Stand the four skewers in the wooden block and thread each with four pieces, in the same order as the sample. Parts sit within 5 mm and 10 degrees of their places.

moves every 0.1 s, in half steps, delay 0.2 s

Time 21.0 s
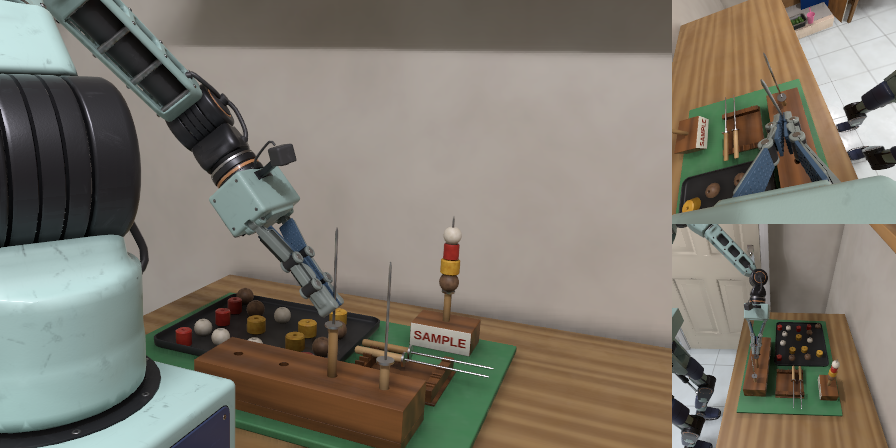C512 R502565443560575472458499409002e417459408

R500526500
R500534500
R500536500
R500526500
R500514500500500500524
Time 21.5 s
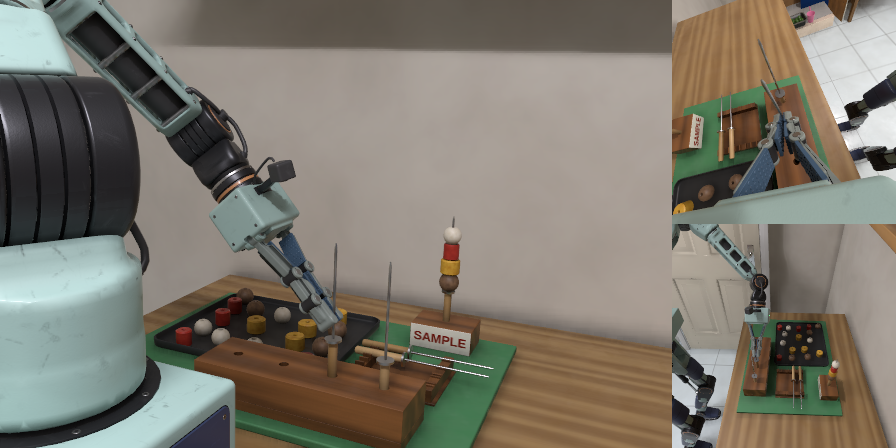C512 R502571443560575471458499409002e416463411

hold
R500502500
hold
hold
hold
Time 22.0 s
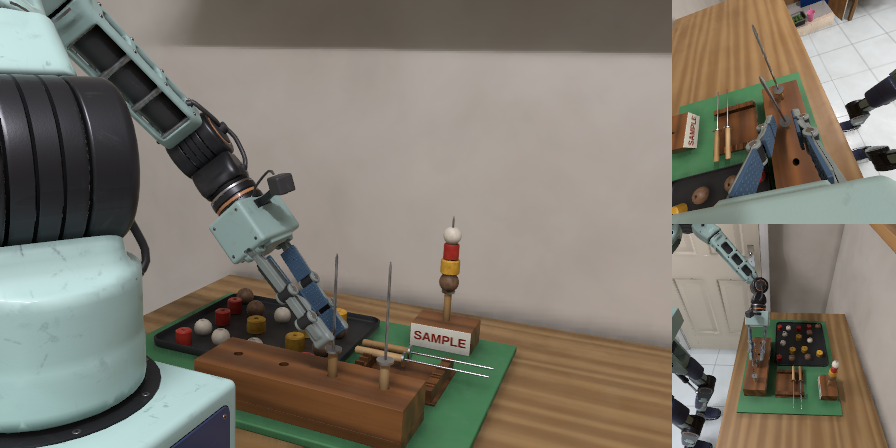C512 R502573443560575471458499409030e416464412

hold
hold
R489478506501500504500
R476454512504500510500
R471432519512500524500
R477424525518500541500
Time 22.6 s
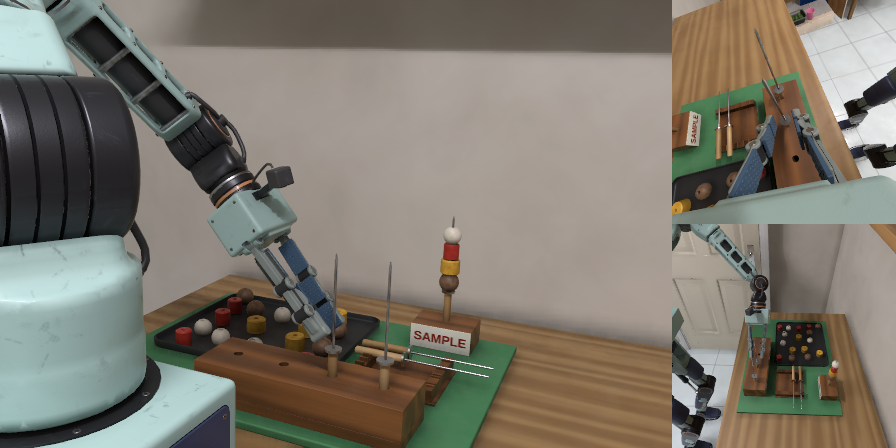C512 R498566445556579474458499409030e417459409

R508444534522500551500
R541474544522502554500
R565502546523502555500e629482517
R574518542526500558500e621512535
R577526536528498557500e628530542
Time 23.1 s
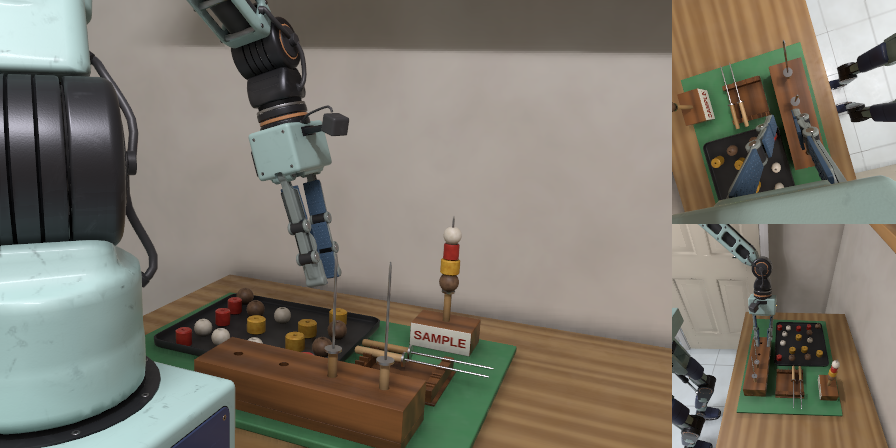C512 R504557454517598490458498409030e447441403

R576532535526500555484e644544538
R577540533528500557500e662564534
R576546532529500558500
R573554532529500561500
R569562530528500560500
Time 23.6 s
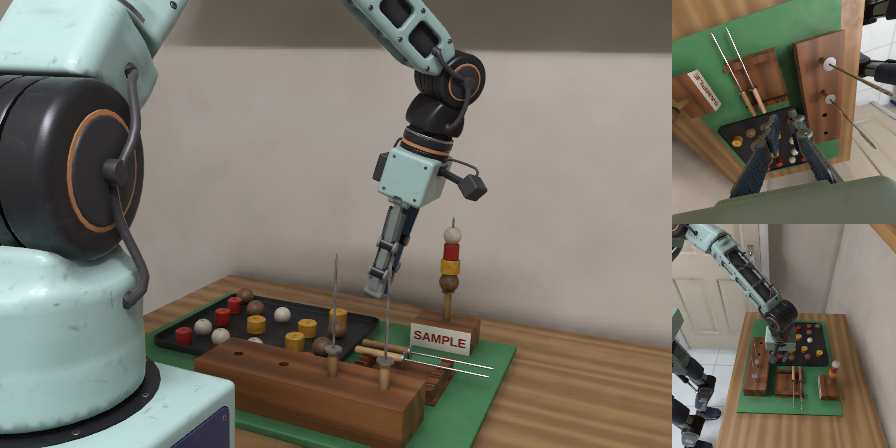C512 R524566464464592514459498409014e486456412

R561566525525502548500
R545564517521502536500
R524552513512502521500
R510540507507502510500
R501524504
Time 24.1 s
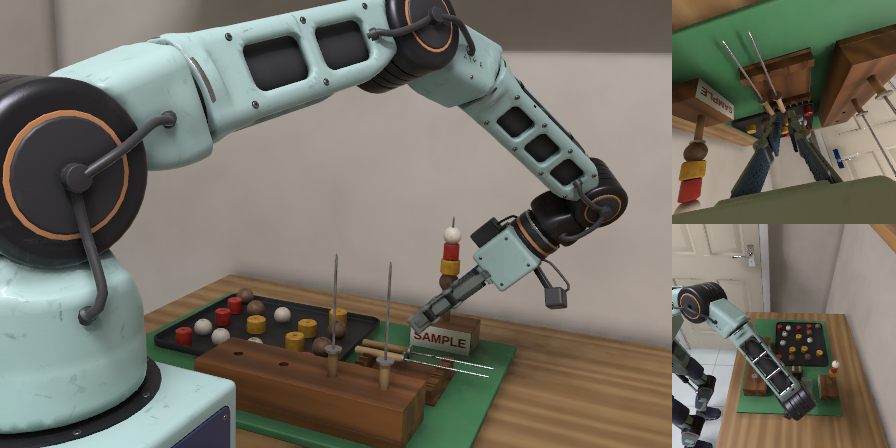C512 R538581470432567529460499408014e519492410

R501516501
hold
R500504500
hold
hold
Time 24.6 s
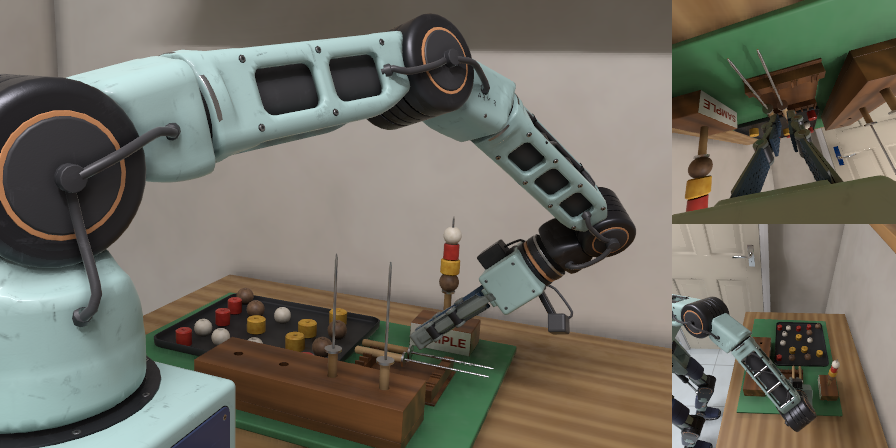C512 R538585471432566531459500409014e521496409

hold
R500518500
R499534499
R500538500
R499532501
R500522500
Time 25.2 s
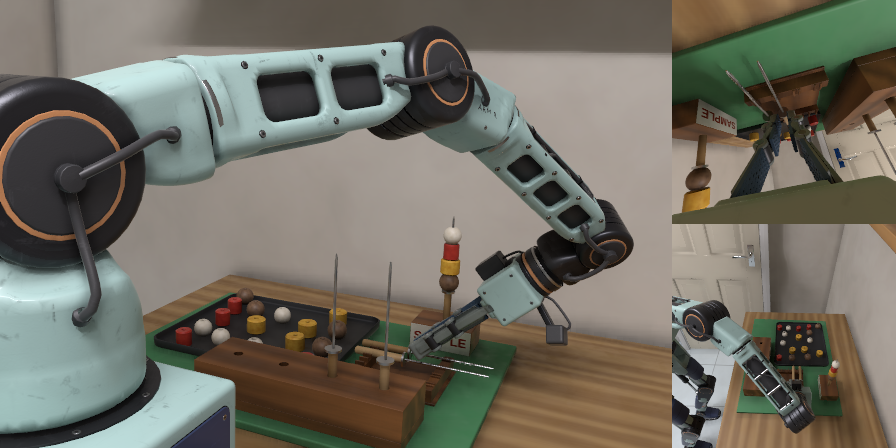C512 R538591471431566531459500409014e522500410

R500510500
hold
R500500500
hold
R500500500499500501486
hold
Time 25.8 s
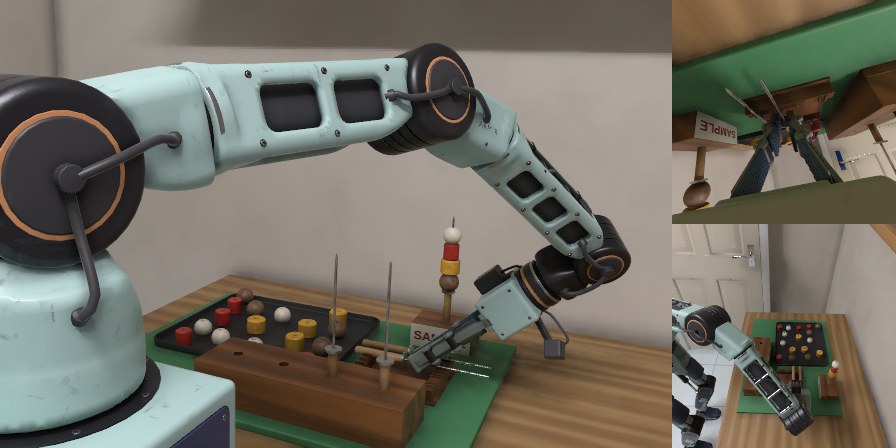C512 R538594471432566531459500409014e522502410

R500502500500500500500
hold
hold
hold
hold
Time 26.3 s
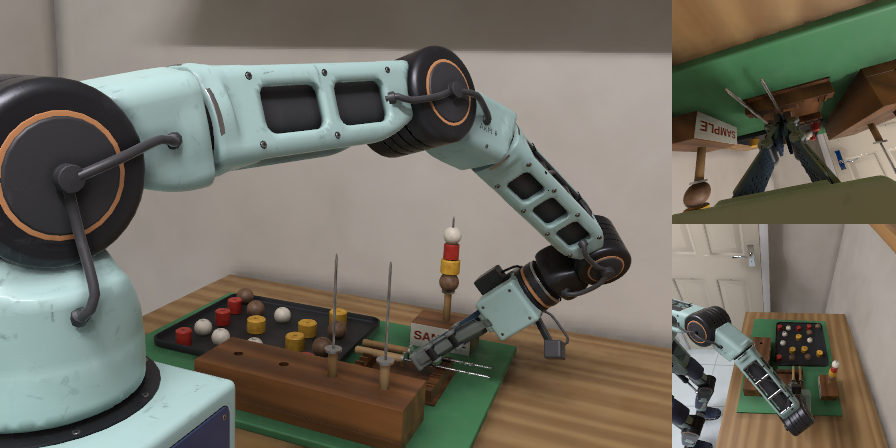C512 R538594471431566531459500409002e522503410

hold
R500476500
R500448500499500496500
R496416499492500480500
R487398496482500464500e409354527
R476396493475500449500
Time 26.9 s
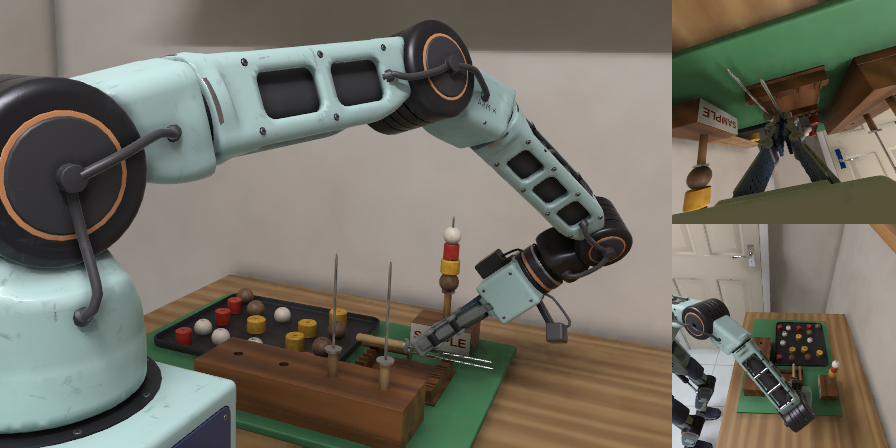C512 R538584471436570530459500409002e518490411

R466408491472498443500
R454418484470498440500
R441428480470500440500
R428448475472500440500
R423466472471500442500e353444467
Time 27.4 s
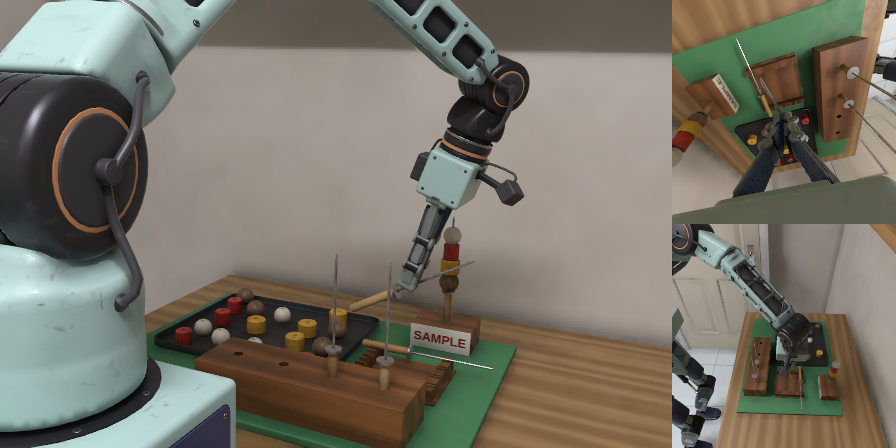C512 R527560467481598508458499409002e477453413

R420484469471500442500e376464465
R414496469472500443500e373488479
R410506471472500443500e359522496
R408512469472500440500
R417512469478500449500
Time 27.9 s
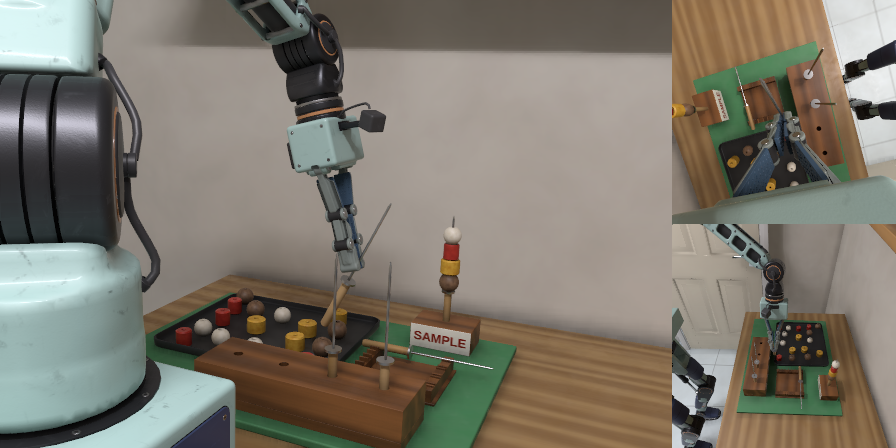C512 R504556458533593483458499409002e440446407

R427512471483500463500
R447514477489500477500
R465514484
R482512490
R492510494497500500500
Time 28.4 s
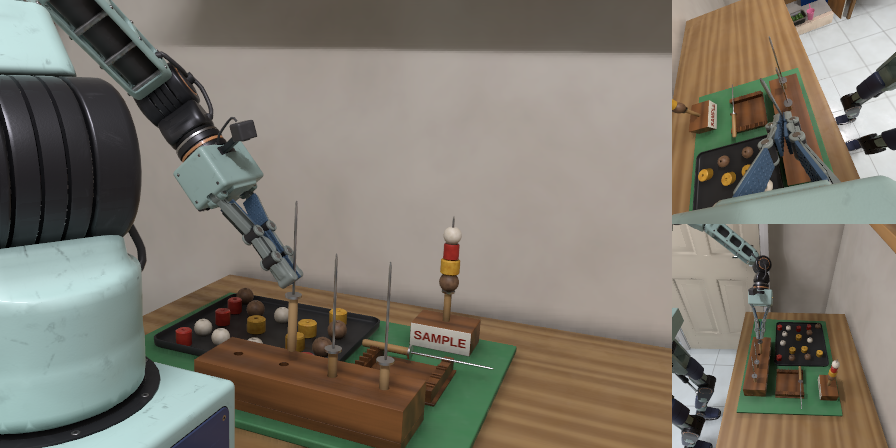C512 R487559451560575472458500409002e414457405

hold
R497502500
hold
hold
hold
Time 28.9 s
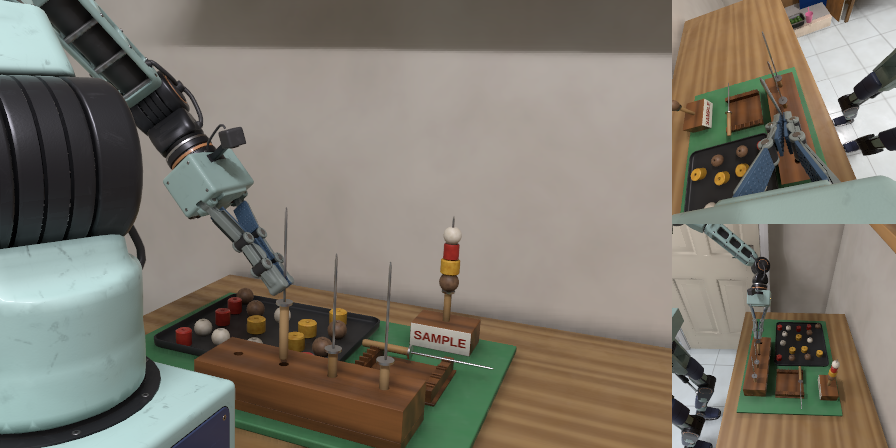C512 R486561450560575471458499409002e413458405

R500506500
R499510499503500500500
R499512499
R500510500
R500510500
R500510500
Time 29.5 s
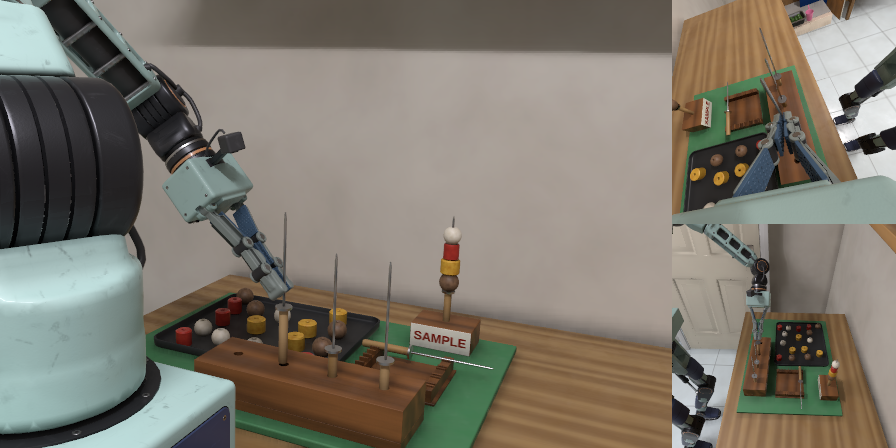C512 R486563450560575472458500409002e413459405

R500508500
R500504500
R500502500
hold
hold
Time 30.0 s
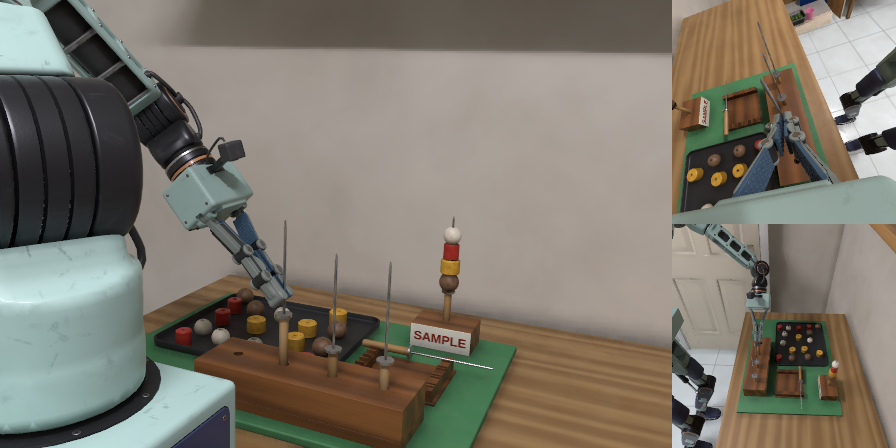C512 R486565450560575472458500409002e413460406

R500514500
R500528500
R499536501
R499534501
R500526500
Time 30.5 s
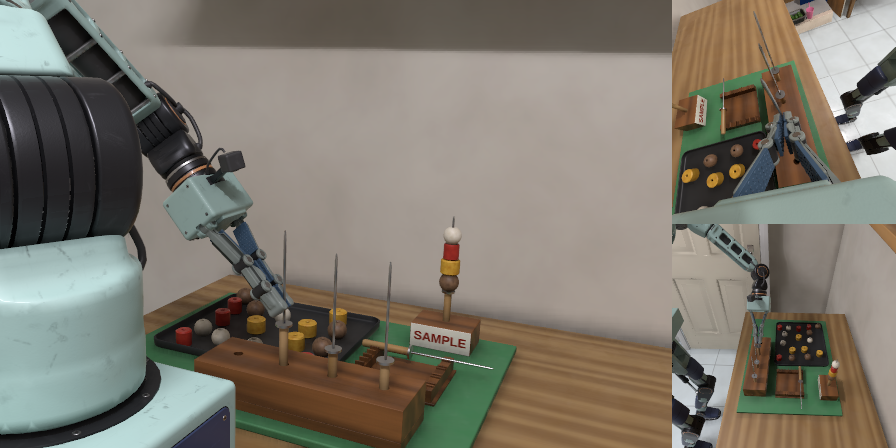C512 R486570450560575472458500409002e412463408

R500514500500500500524
hold
hold
hold
hold
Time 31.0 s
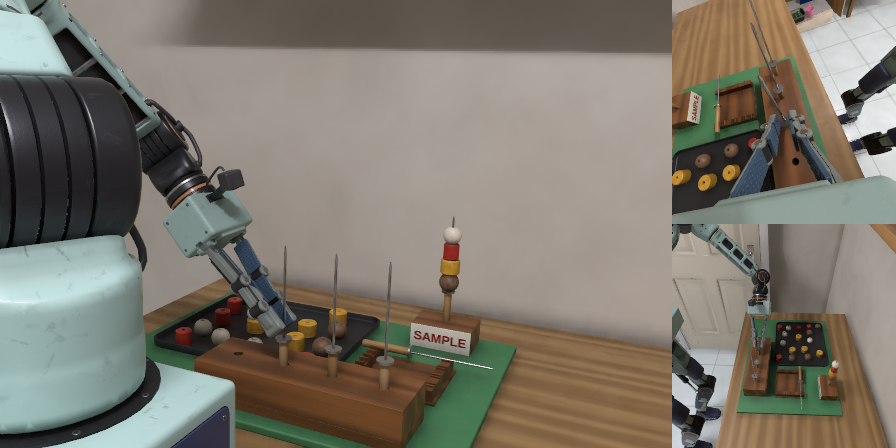C512 R486574450560575472458500409030e412465410

R500500500
hold
hold
hold
R500476500500500503500
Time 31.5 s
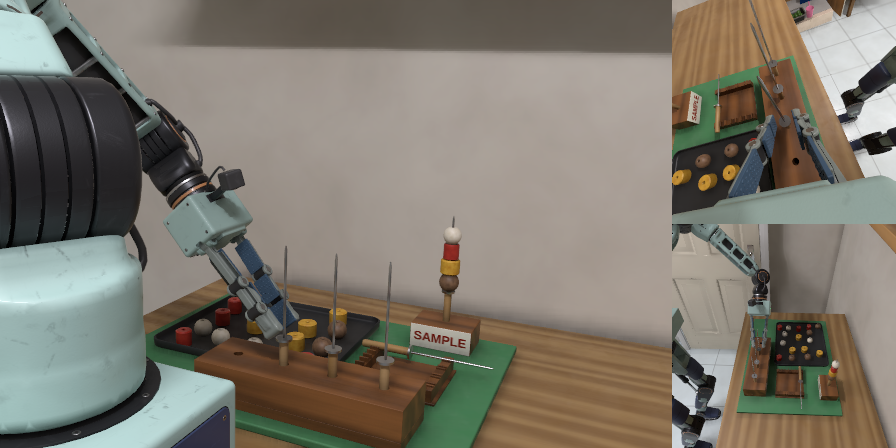C512 R486573450560575472458500409030e412465410

R500444500503500506500
R501410499510500516500
R503384500515498530500
R510378499521498541500
R521394502524498544500
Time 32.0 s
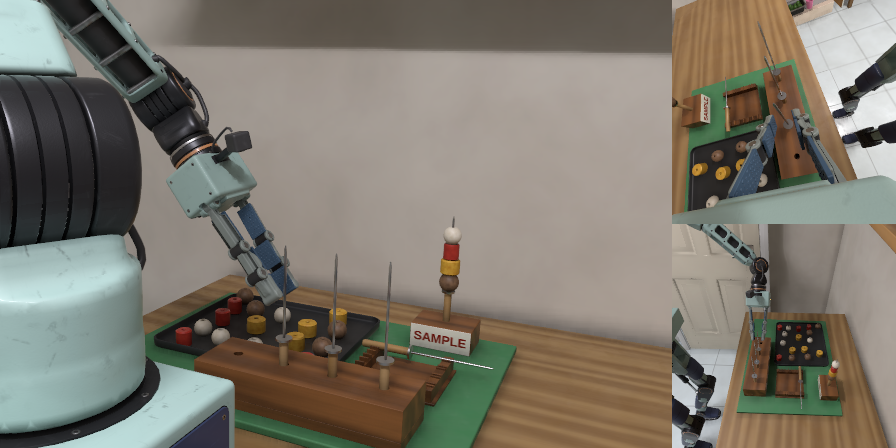C512 R486552450547586480459501409030e420447399

R544434516524496544500
R568478532521496544500
R589520545522496548500e581512549
R598548549526496553484e584538583
R594558545529496550500e599552587
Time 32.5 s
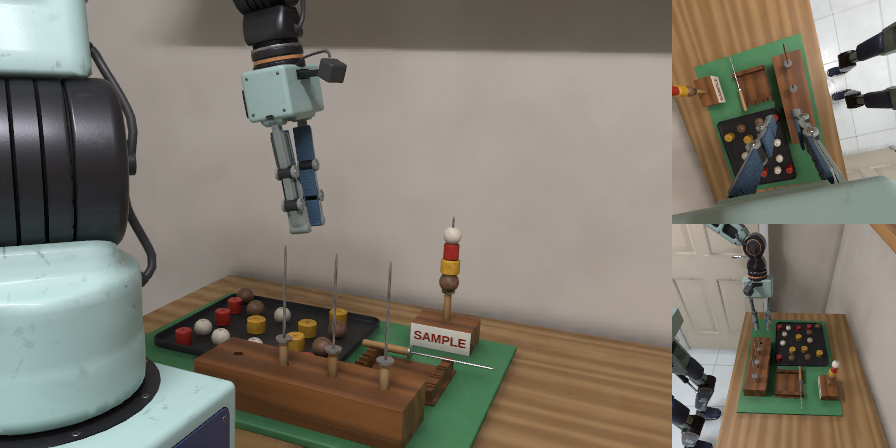C512 R499542456509600500461504408030e448433391

R584558541528496546500e618558572
R580564539528496546500
R584576541529496550500
R584584541529496553500
R580590539528498551500
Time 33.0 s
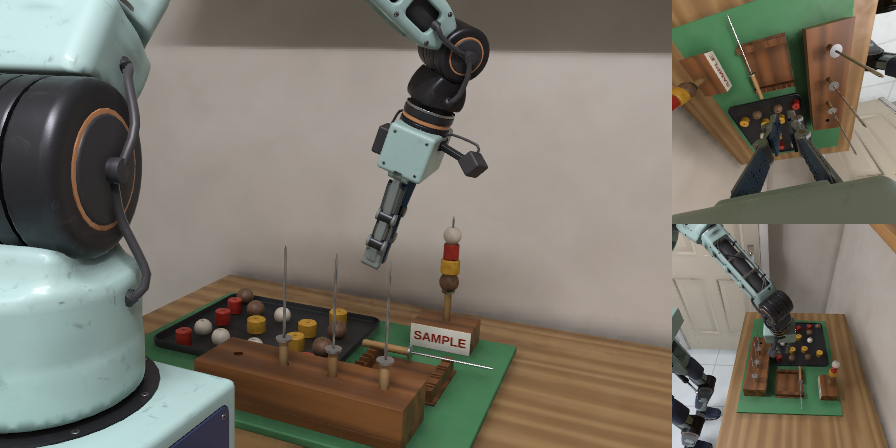C512 R523558468464590524461509408014e483453411

R568590535525498543500
R551582526519500531500
R532570519513500519500
R515552513507500507500
R504538507503502503500
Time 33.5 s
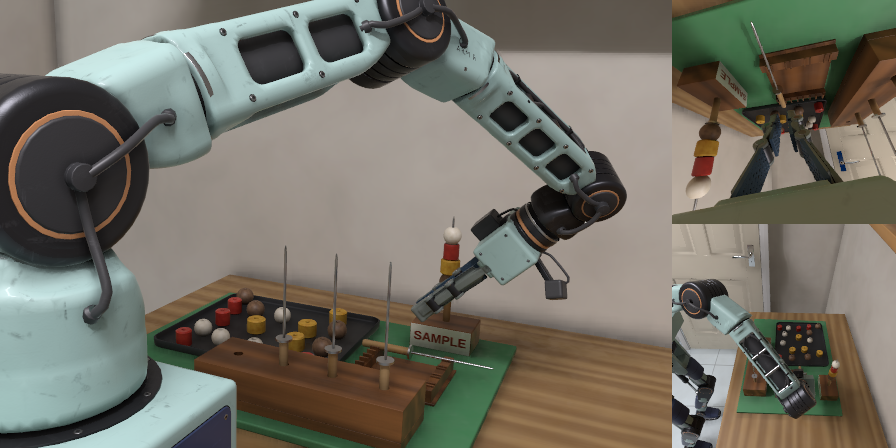C512 R540579476436567538460513409014e518491411

R501524504
R501516501
hold
hold
hold
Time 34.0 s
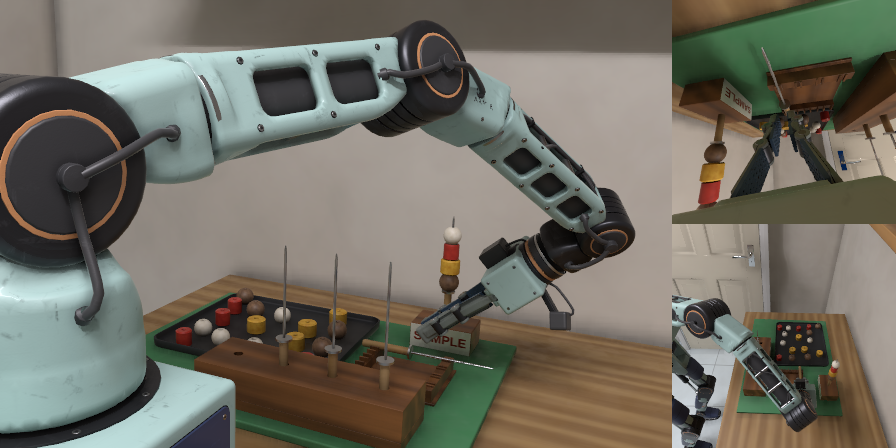C512 R541585477435565539459513410014e520497411

hold
hold
R499516501
R497532500
R499540499
R500534500
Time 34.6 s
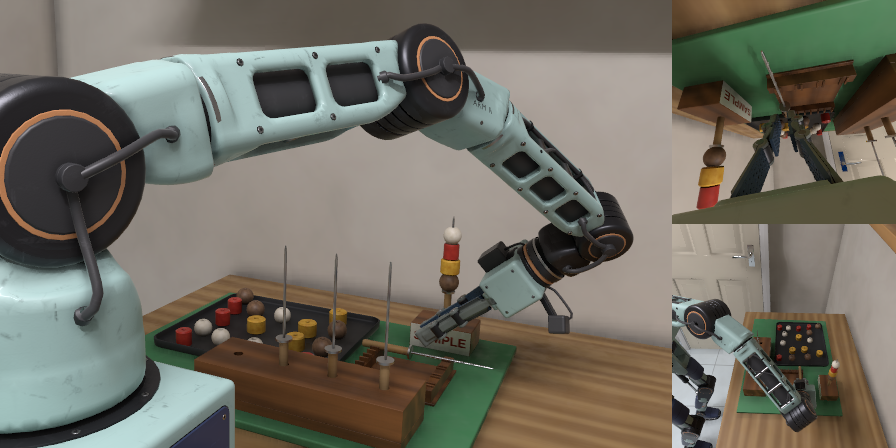C512 R541589477435565539459513410014e521500411

R500522500
R500510500
R500504500
hold
R500500500500500500486
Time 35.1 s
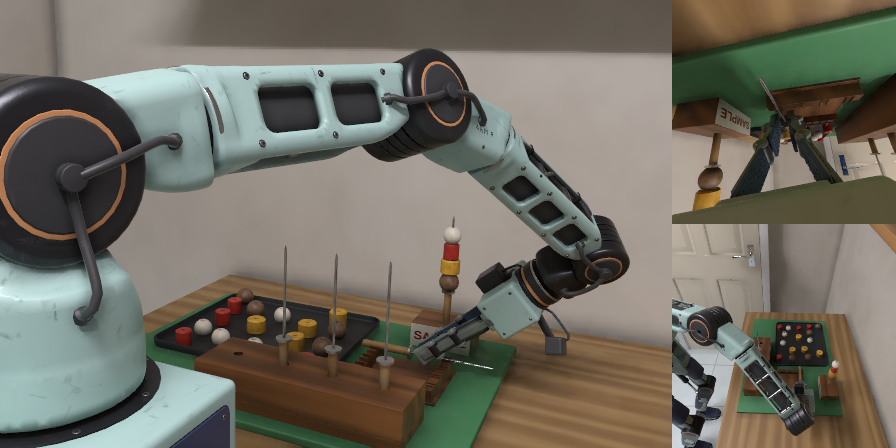C512 R541594477435565539459513410014e521504411

hold
hold
hold
hold
hold
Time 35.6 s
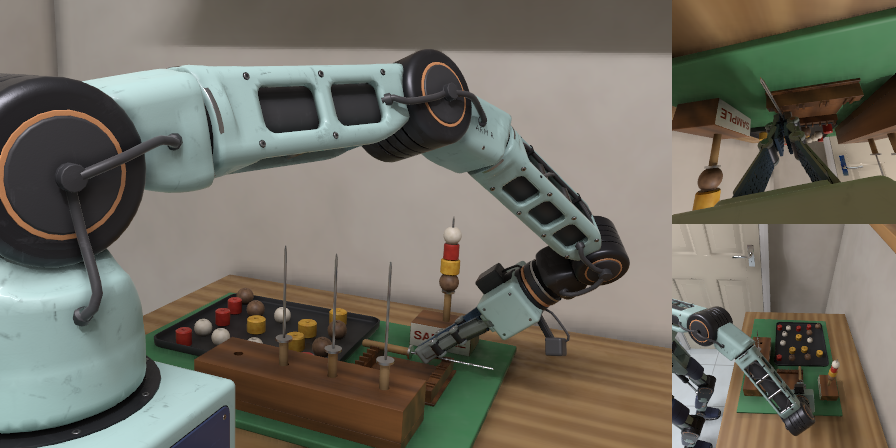C512 R541594477435565539459513410002e521504411

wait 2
R500478500e494486506
R499454499500500497500e487460510
R492424497493500487500e460406514
R480404494485502476500e426368522
R460398491478502460500
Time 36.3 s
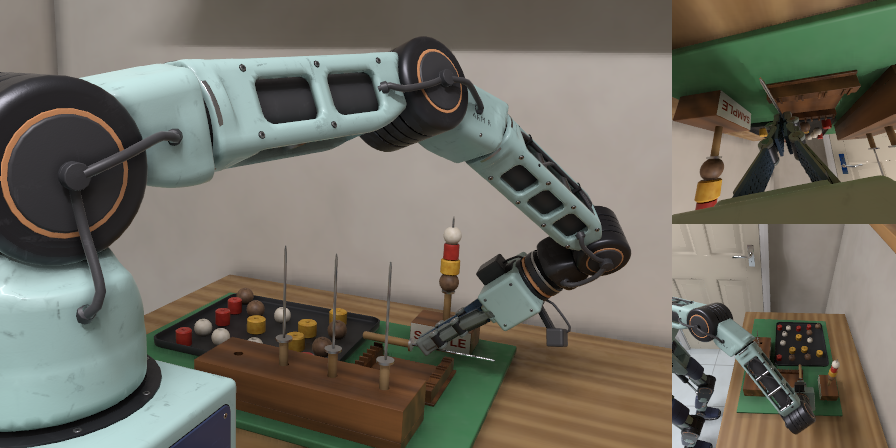C512 R540585477438568539459514410002e517493412

R442410487472502452500
R428426481468504447500
R417442478468504444500
R410456476469504446500
R407466476468504447500e348440467
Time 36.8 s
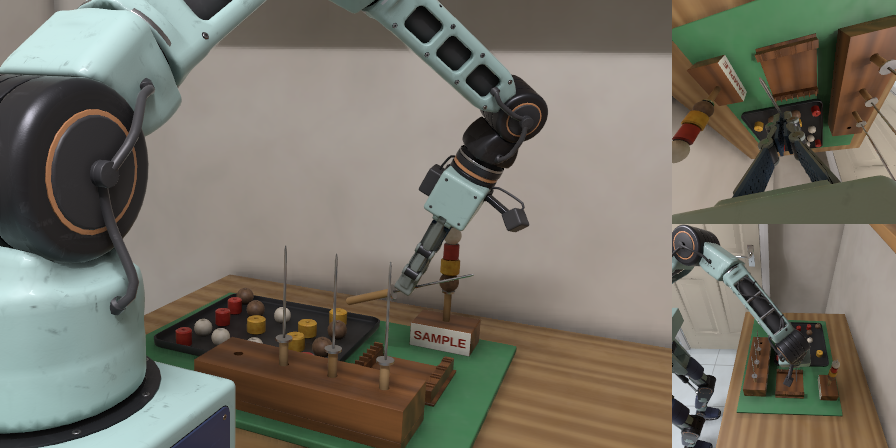C512 R526564473471593522460510409002e477454415

R407478476468504447500e372460463
R405486478471504447500e370488473
R400492478469504446500e353520487
R398494476469504446500e343552497
R398498476469504446500e346572497
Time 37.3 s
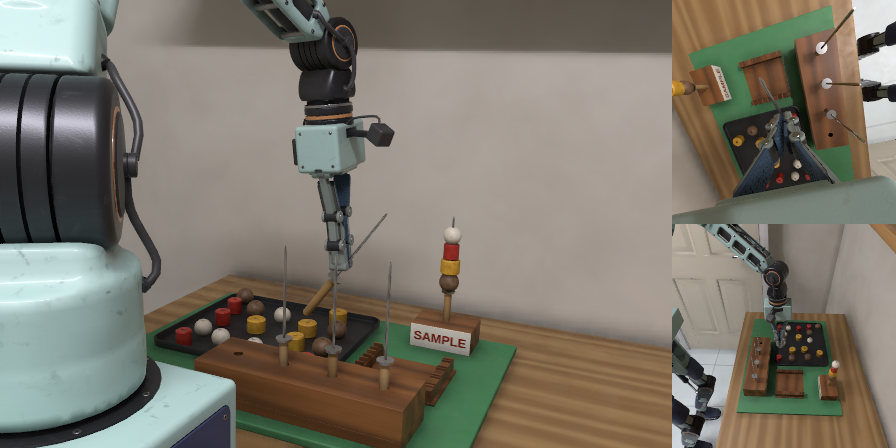C512 R498557465525597492460503408002e438447407

R400502475472504449500e364584493
R414506478481502463500
R432512479489502477500
R456514484494502489500
R473516493496502496500
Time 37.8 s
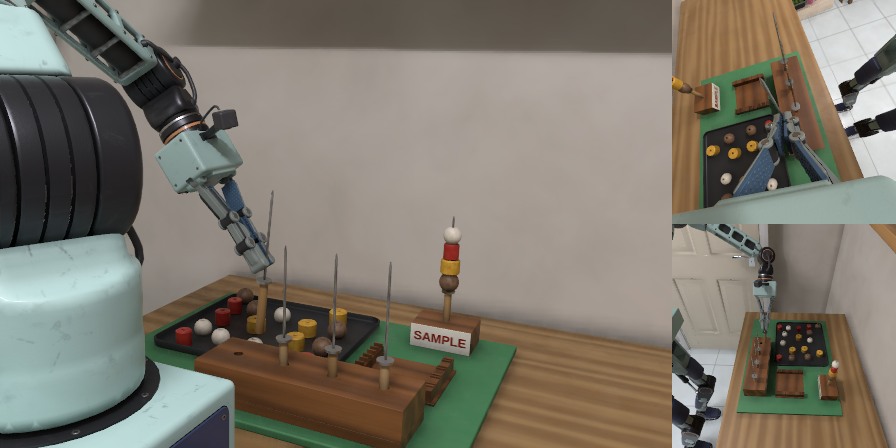C512 R475557459557578474459500409002e406463404

R487514496
R496512499
R499506499
hold
hold
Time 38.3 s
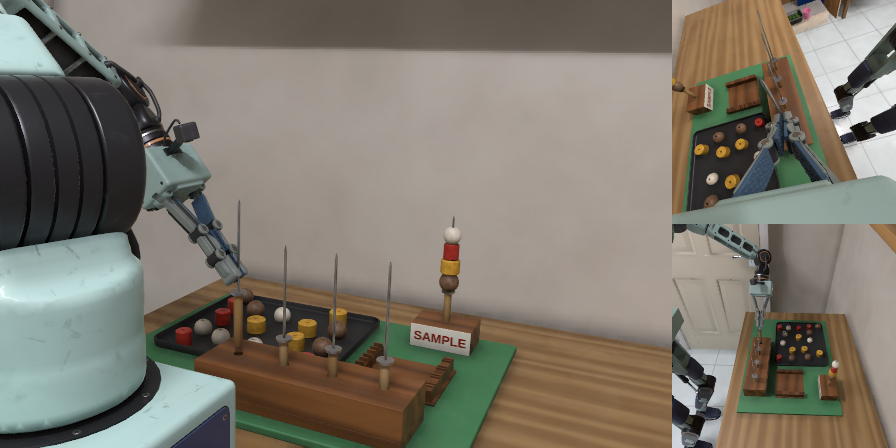C512 R470561457560575471457499410002e404466404

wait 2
R499506501
R499510501
R499512501
R500512500
R500512500
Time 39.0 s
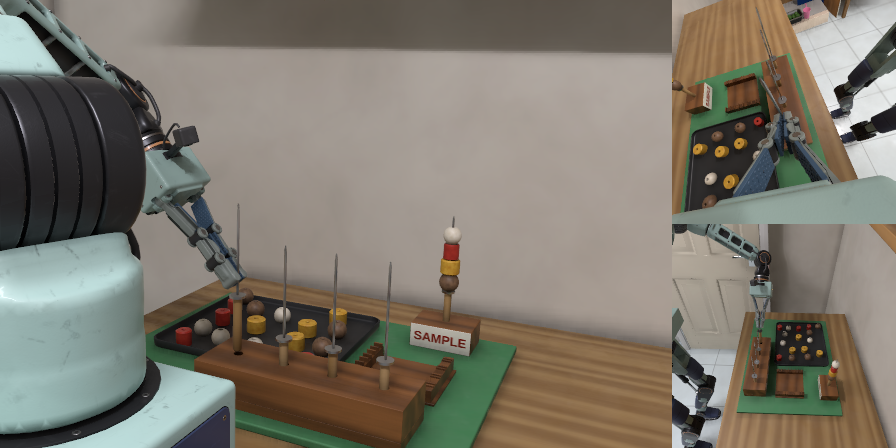C512 R470562457560575471457499410002e404467405

R500512500
hold
R499504501
hold
hold
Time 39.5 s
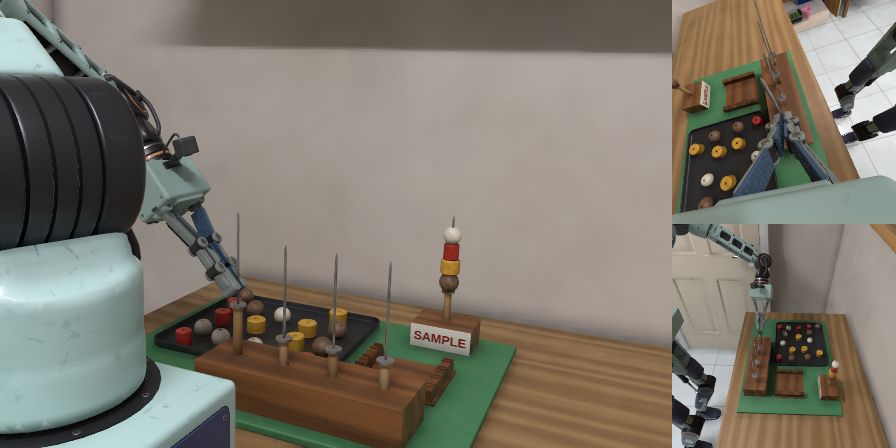C512 R470565457560575471457499410002e403469406

hold
R500514500
R500528500
R500534500
R500534500
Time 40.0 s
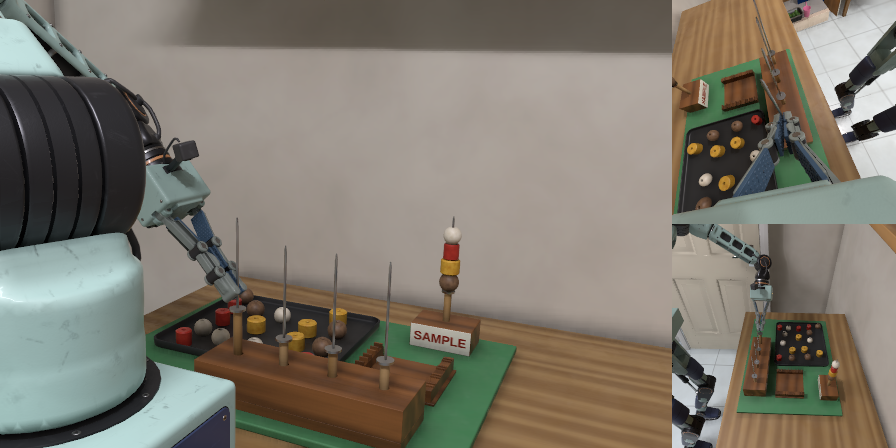C512 R470569457560575471457499410002e403471407

R500526500
R499514501500500500524
hold
R499504499
hold
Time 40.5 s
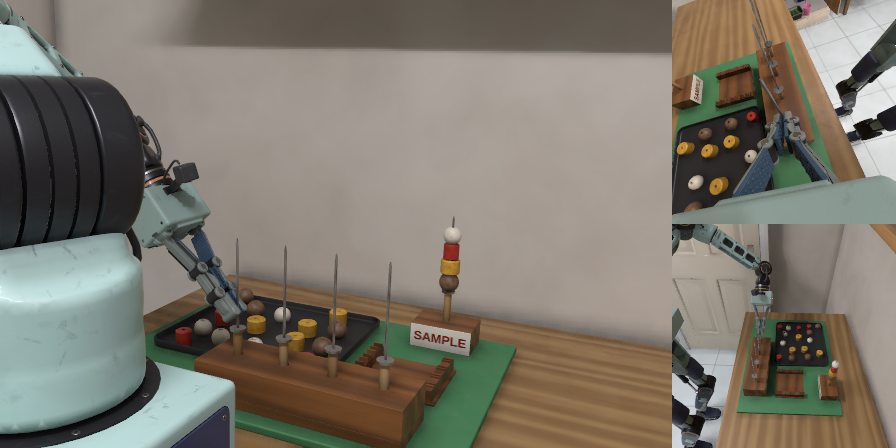C512 R470574458560575471457499410019e403474408

R500500500
hold
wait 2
R500474500500500500514
R500444500500498503500
R499408499503492511500
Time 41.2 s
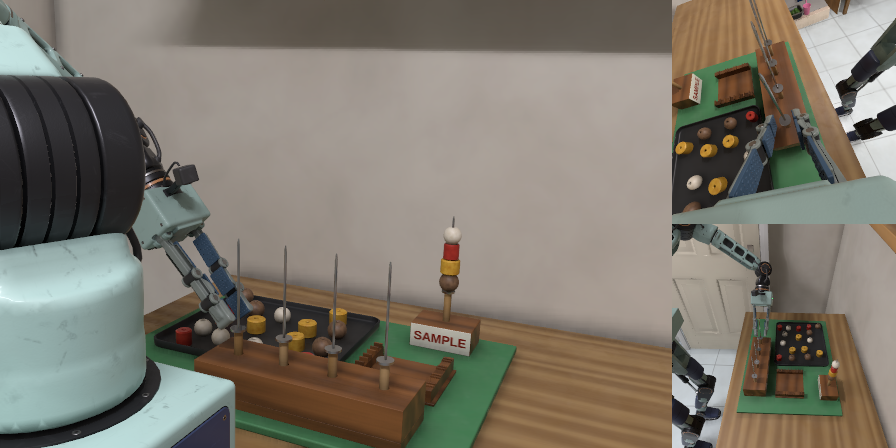C512 R470573457560575471457499410030e403473408

R501382499503486520500
R507378501504484524500
R513394507504482527500
R531440526503484525500
R553490546503484523500
